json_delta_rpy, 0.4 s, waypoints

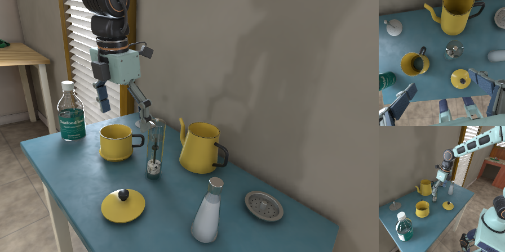R 455 6 202, 16 -1 -99, -3 -100 0, 138. Base. Camera 97 -380 468, 79 42 -45, 53 -84 14

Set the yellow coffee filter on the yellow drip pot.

{"arm": {"position": {"x": 49.5, "y": 89.9, "z": -58.1}, "rotation": {"roll": 0.0, "pitch": -9.4, "yaw": -1.3}}}
